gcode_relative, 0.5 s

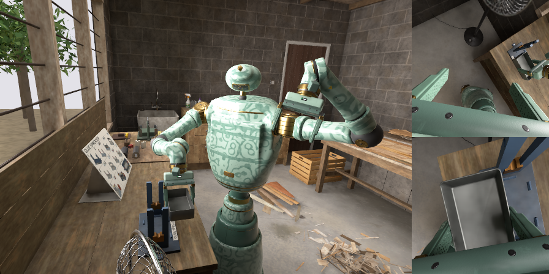R 517 -17 123, 20 23 -95, 75 -66 0, 90. L 378 329 442, 40 -13 -91, 5 -99 16, 110. Base. Camera 1121 495 616, -80 -53 -27, -56 83 4

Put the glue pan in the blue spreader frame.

T1 G91 G1 X55.3 Y-47.3 Z-61.8 A-0.1 B0.2 C0.5 S79.5
